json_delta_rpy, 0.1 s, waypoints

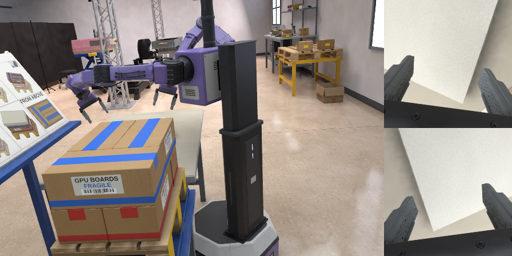R 374 66 157, 20 33 -92, 48 79 39, 94. L 561 374 155, -21 -34 -92, 48 78 -40, 94. Base. Camera -914 1129 565, 67 -67 -32, -72 -68 -9

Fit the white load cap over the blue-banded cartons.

{"right": {"position": {"x": -1.3, "y": -0.4, "z": -50.4}, "rotation": {"roll": 0.1, "pitch": -0.1, "yaw": 0.0}}, "left": {"position": {"x": 0.0, "y": 0.2, "z": -50.3}, "rotation": {"roll": 0.1, "pitch": -0.3, "yaw": 0.1}}}
